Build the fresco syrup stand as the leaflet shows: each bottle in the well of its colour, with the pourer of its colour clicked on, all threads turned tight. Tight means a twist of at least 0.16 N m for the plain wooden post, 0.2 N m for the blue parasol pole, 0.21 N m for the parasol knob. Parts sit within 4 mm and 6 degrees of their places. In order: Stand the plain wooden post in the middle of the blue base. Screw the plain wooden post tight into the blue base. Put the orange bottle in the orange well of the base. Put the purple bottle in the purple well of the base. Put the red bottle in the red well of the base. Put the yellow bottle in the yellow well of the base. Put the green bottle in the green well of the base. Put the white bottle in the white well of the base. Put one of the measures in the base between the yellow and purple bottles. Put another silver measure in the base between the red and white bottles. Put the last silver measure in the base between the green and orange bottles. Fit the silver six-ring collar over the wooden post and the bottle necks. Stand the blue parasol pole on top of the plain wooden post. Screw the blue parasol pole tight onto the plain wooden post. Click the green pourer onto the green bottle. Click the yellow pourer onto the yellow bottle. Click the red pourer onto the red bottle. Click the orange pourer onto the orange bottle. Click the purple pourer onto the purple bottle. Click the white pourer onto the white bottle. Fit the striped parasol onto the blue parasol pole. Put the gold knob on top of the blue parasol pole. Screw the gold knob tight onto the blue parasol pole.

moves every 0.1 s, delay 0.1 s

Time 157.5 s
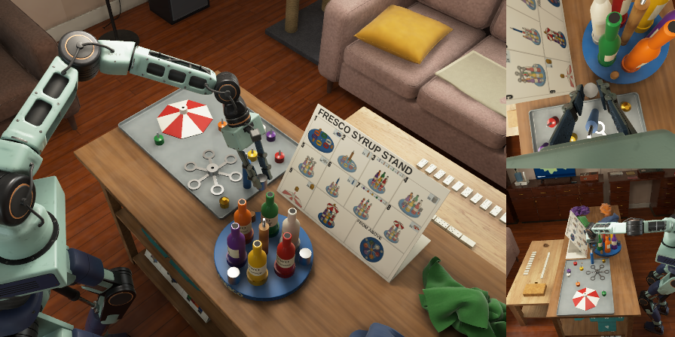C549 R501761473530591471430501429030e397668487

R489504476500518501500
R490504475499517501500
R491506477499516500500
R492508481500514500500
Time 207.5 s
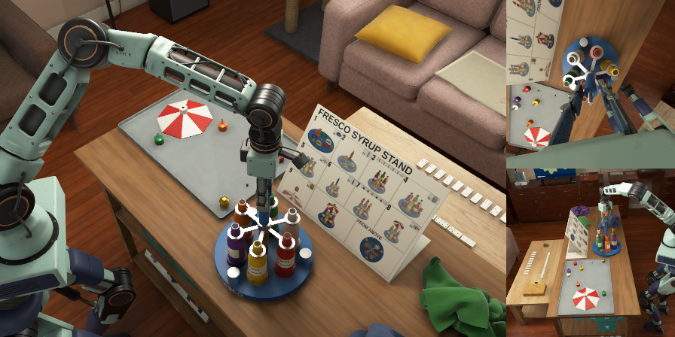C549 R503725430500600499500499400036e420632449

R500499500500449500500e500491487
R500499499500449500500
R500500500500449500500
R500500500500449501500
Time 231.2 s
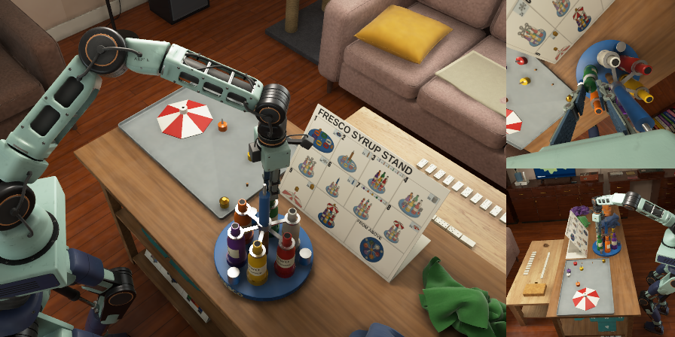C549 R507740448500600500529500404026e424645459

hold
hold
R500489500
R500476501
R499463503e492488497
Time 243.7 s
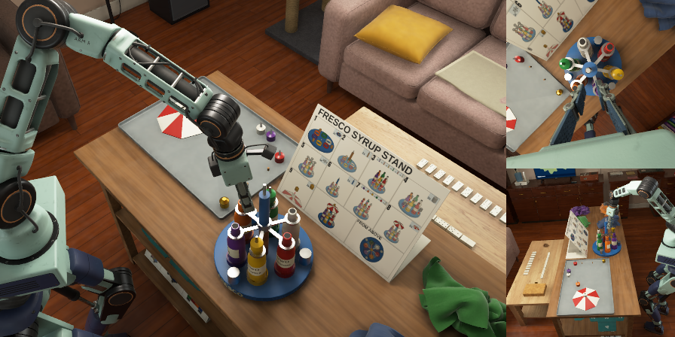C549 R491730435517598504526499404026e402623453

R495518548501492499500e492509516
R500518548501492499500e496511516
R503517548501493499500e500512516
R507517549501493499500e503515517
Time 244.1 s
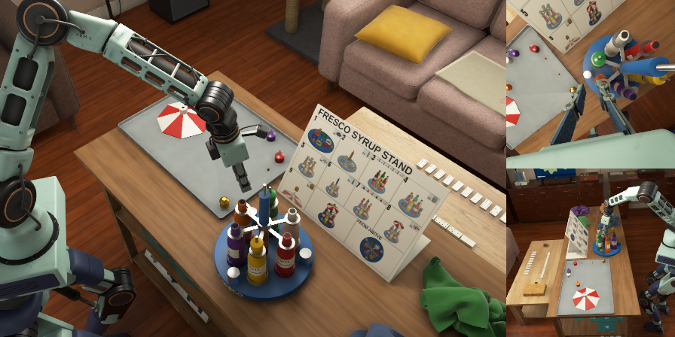C549 R490737454518598506536500407026e400627459

R511516548501493498500e505518516
R514515546501494498500e508520515
R516514547501494499500e510523515
R518514546501494499500e513524514
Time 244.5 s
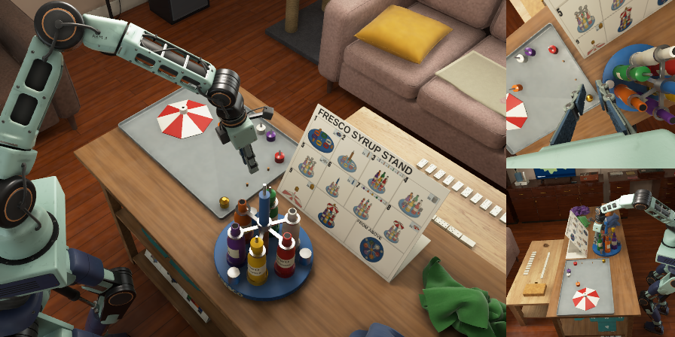C549 R495745478519598509546499411026e403638468

R519514545502494499500e514526512
R521515545502494498500
R521517544501494498500
R521519542501495499500
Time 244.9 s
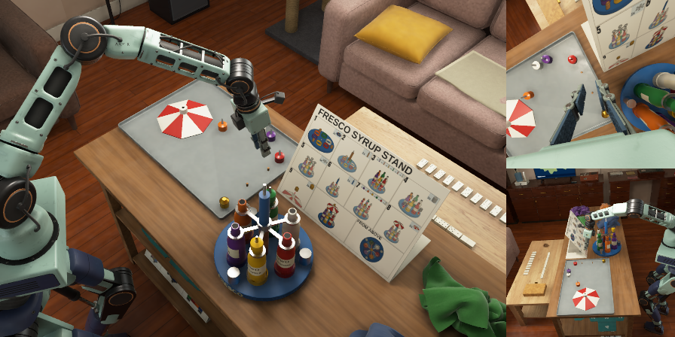C549 R503751495519598511553500415026e408647473

R521522540502495499500
R519525533502496498500
R515526526
R511523516501499499500
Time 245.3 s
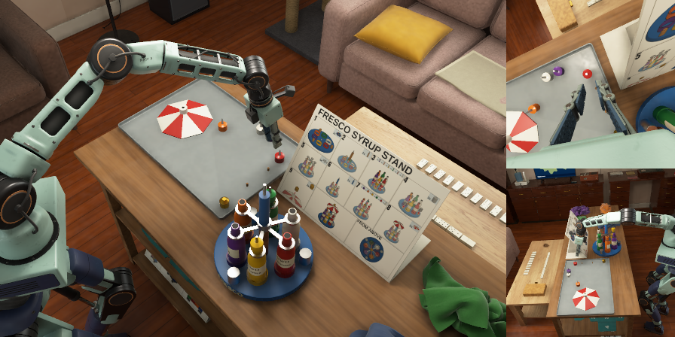C549 R511762513519597513558500419026e419666475

R508518508
R504510502
hold
hold
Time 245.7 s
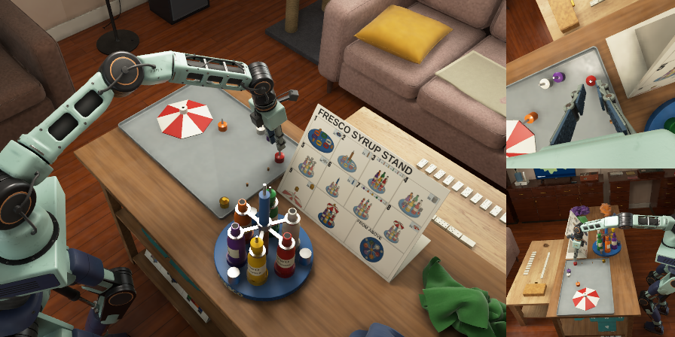C549 R513767515519597514559500419026e422671475

hold
R500500500500499500500
hold
hold
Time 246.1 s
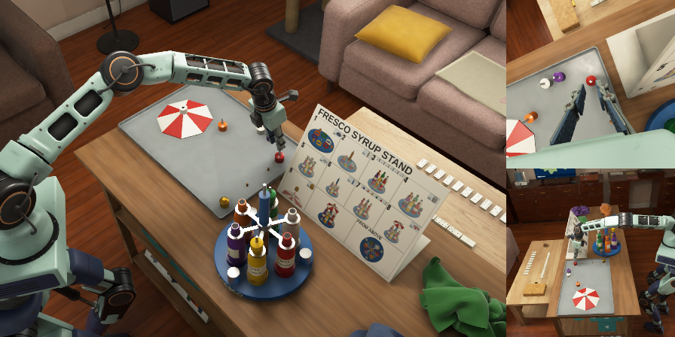C549 R513767515519597514559500420026e422671475

R502511502
R504521504
R505524504e507523501
R504519503
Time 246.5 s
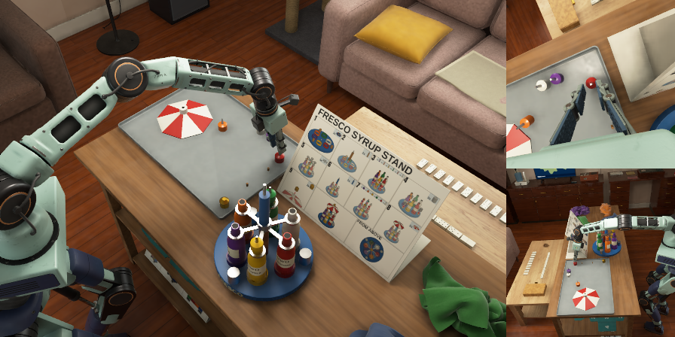C549 R514773516519597514559500420026e424675475

R503515502
R503511501
hold
R500501500
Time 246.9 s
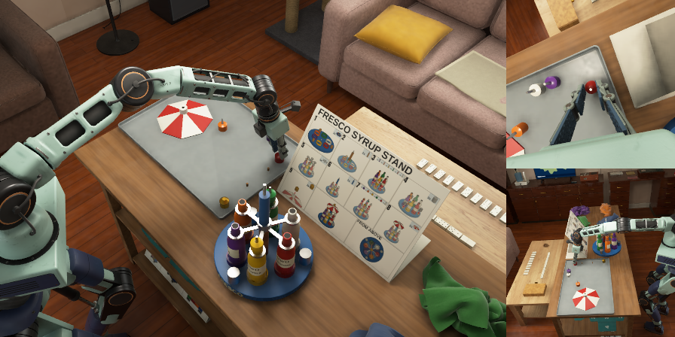C549 R516779517519597514560500420026e426682474

R500500500500500500474
hold
hold
hold
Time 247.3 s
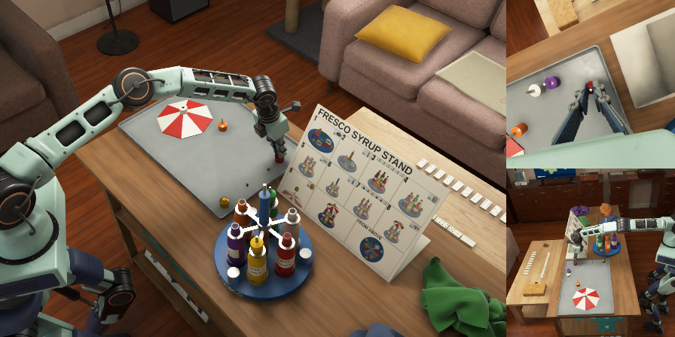C549 R516779517519597514560500420008e426682474

hold
hold
hold
hold
R500488499
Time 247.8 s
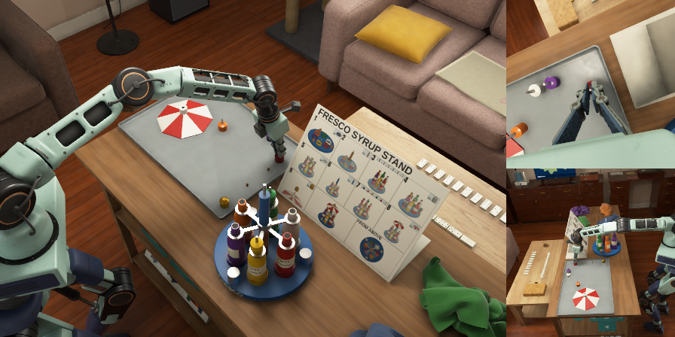C549 R516779517519597514560500420006e426682474

R500474497
R499461491500501500500
R500454483500502500500
R500453474500503500500
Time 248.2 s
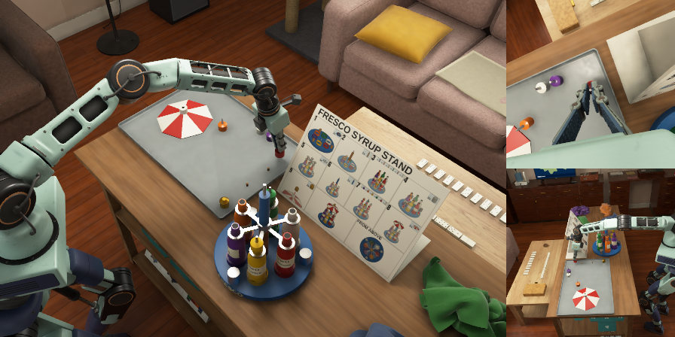C549 R516769515520597514559500419006e424674474

R500457466499503501500e490465493
R499462461499504501500e491469493
R500466458500504500500e492469490
R500469454500505500500e493470488
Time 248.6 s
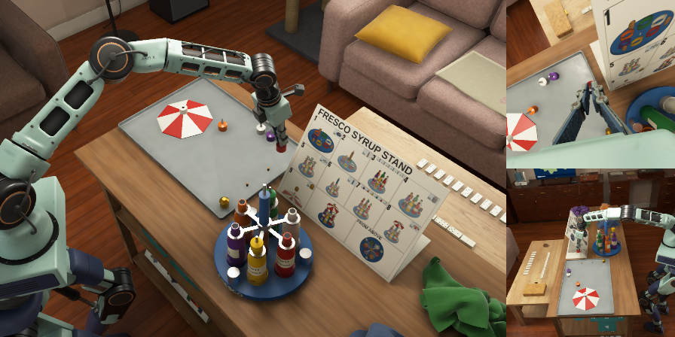C549 R516750501520597514555500417006e419658471

R500473452499505501500
R500475451499505501500
R500476450499505500500
R500478450499505500500e498481485
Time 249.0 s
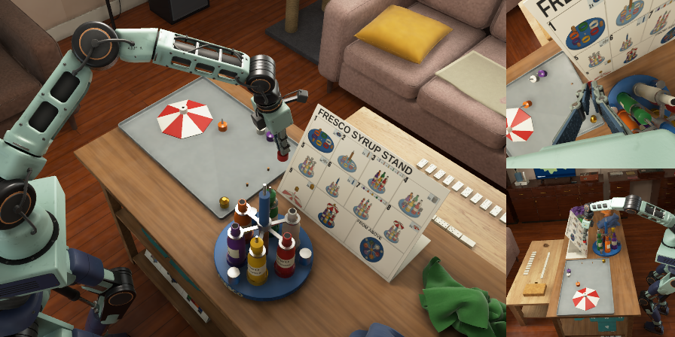C549 R516737480521597512549500413006e417645465

R500480450499505501500e500484485
R500480448500505501500e502484483
R501481447500505500500
R500483447499505500500
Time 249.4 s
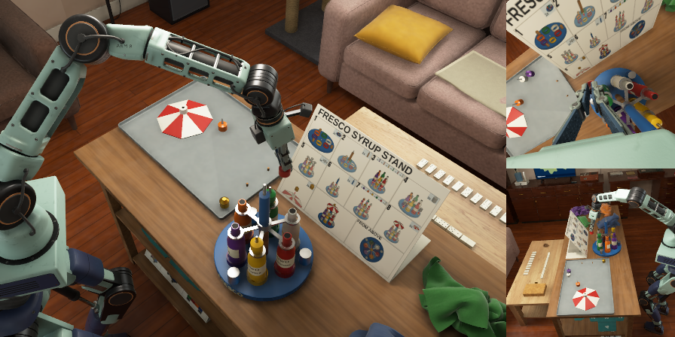C549 R516728458522597511542500409006e416636458

R500486447499505500500
R500490445500505500500e507492482
R500496446500505501500
R500508453499505501500
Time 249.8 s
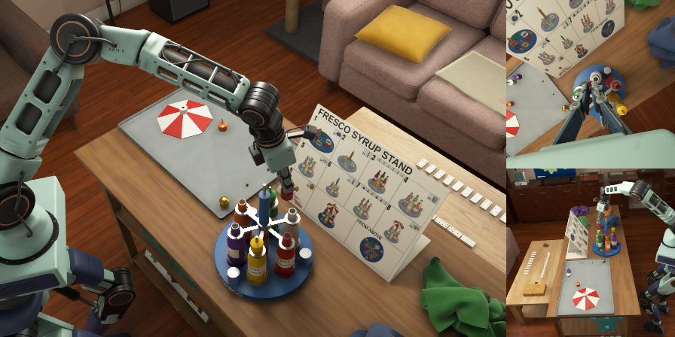C549 R516722431523597509534501406006e420630447

R500518463499504500500
R500523478
R500522490
R500513498
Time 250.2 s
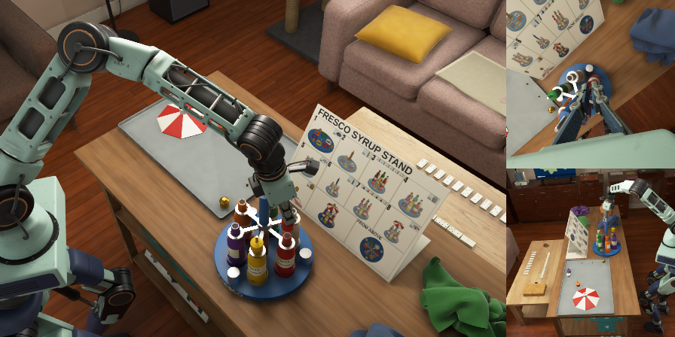C549 R516729417523597507530500405006e424632443

R500504500500501500500
hold
hold
R500500500
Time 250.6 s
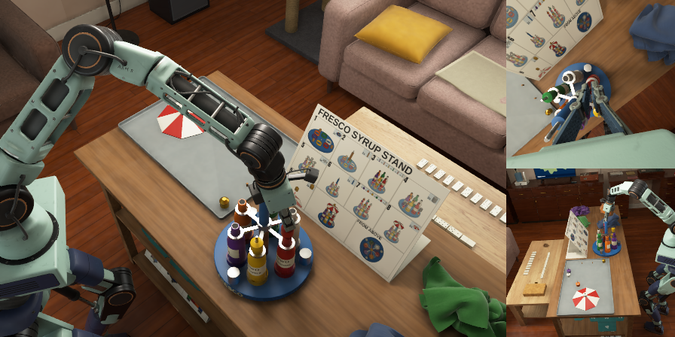C549 R516732417523597507529500404006e425632444

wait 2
R500502500
R500505501
R500508501e502504503
R500509500e503505503
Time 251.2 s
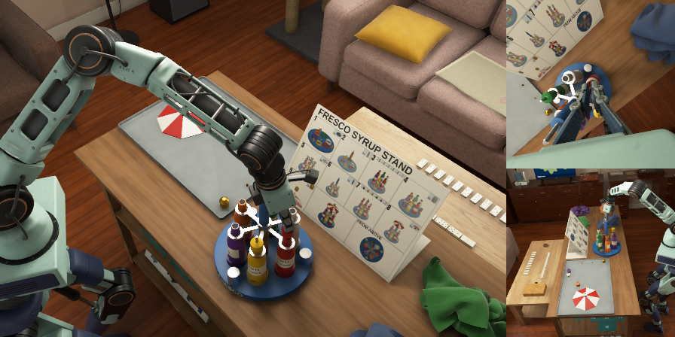C549 R516733417523597507529500404006e425633444

R501508500e503504502
R501507500e502503501
R500508500e502503500
R500509500e502503500
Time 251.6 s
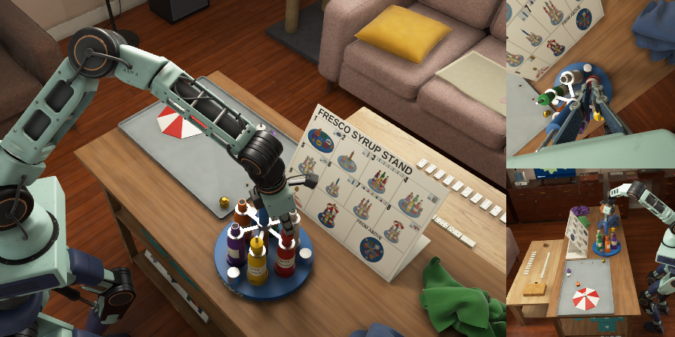C549 R516737417523597507529500404006e426634445

R500508500e502502501
R500506500e502501501
Re501501500
hold
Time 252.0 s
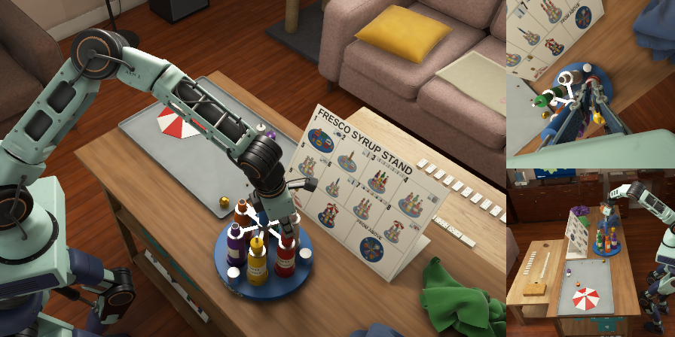C549 R516739417523597507529500404006e427635445

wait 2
R500507500
R501510501
R501514501500500500500
R501517501
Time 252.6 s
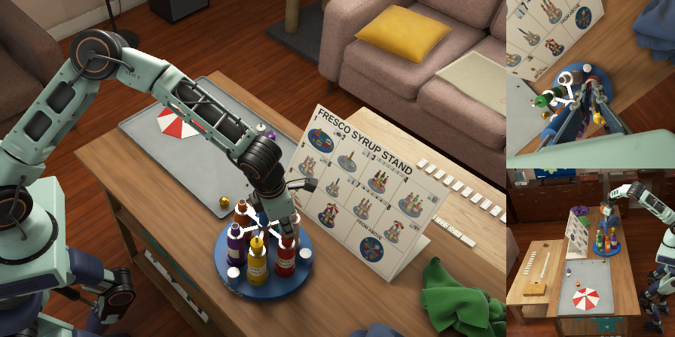C549 R517739417523597507529500404006e427636444

R500519501
R500520501
R500521501
R499520501
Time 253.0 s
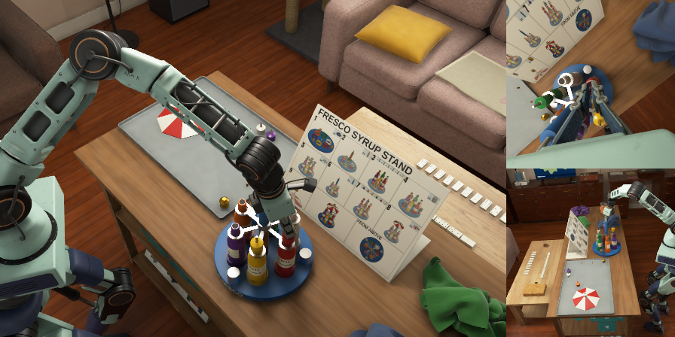C549 R517739417525597508529500404006e428636444

R498514501
R498508501
R498502500
R499497500
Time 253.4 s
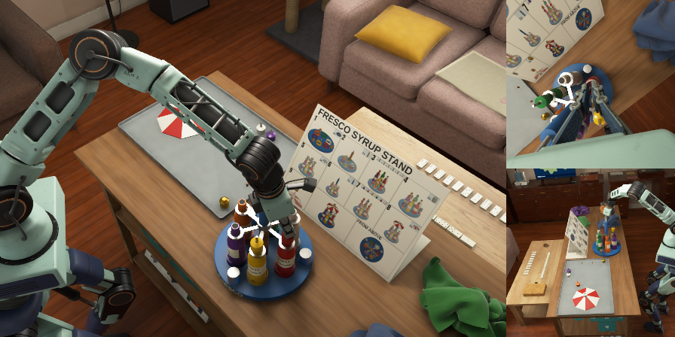C549 R517739417524597507529500404006e427635444

R499496500
hold
hold
hold
hold
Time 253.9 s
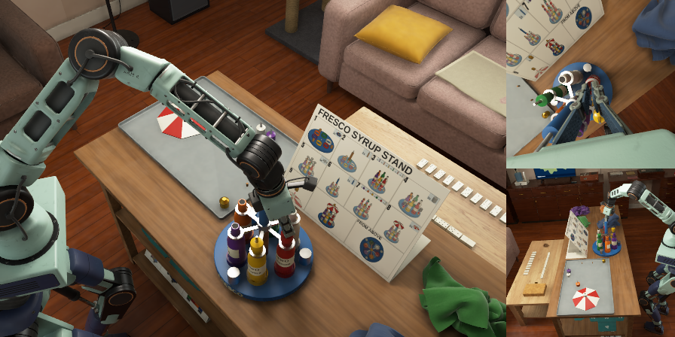C549 R516738417523597507529500404006e426634444

R500502500
R501504500500500500519e502504503
R500504500
R500502500
hold
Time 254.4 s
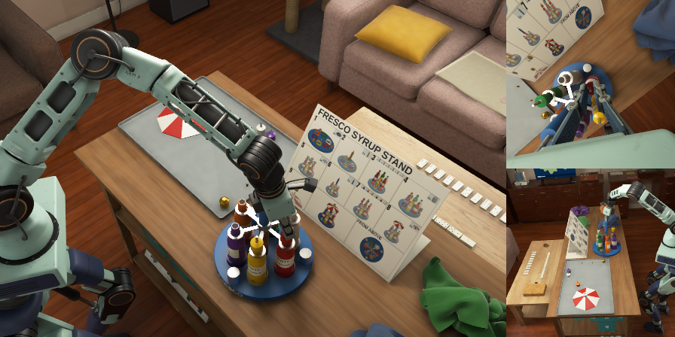C549 R516739417523597507529500404020e427635445

hold
hold
R500490500
R500477500
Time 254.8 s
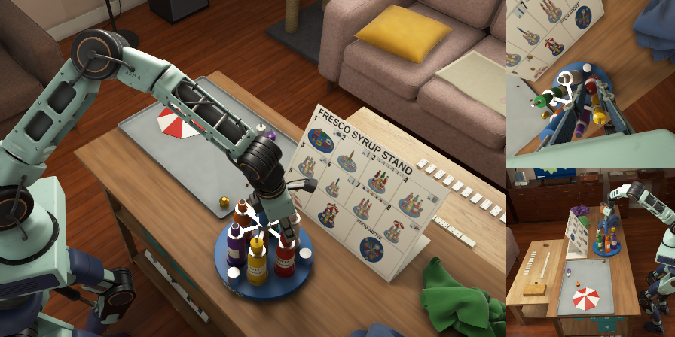C549 R516739417523597507529500404026e427635445

R499464500
R499456502e487487498
R496458510500498501500e485488502
R492467521500497501500
